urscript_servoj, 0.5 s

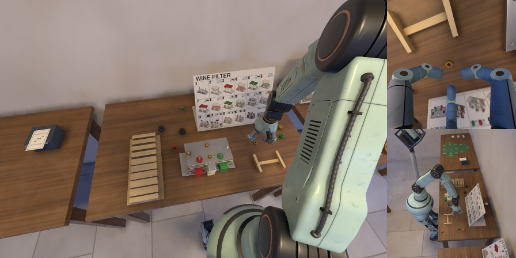R joints 25 34 118 1 24 -67, 382 -189 77, -1 -2 -100, 74 67 -3, 35, tips 0 -26 132, 22 13 133, -22 13 132. Torso joints 314. Base. Head -10 56. Camera 39 198 754, 55 -10 -83, -17 -98 0
servoj([0.4314, 0.5999, 2.0561, 0.0179, 0.4129, -1.1780])
rq_move(193)
set_thumb([0.000, -0.026, 0.132])
set_index([0.022, 0.013, 0.133])
set_middle([-0.022, 0.013, 0.132])
set_torso([0.314])
set_base([0.000, 0.000, 0.0000])
set_head([-0.1752, 0.9791])

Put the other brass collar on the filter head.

servoj([0.4677, 0.6904, 2.0154, 0.1113, 0.3587, -1.2788])
rq_move(192)
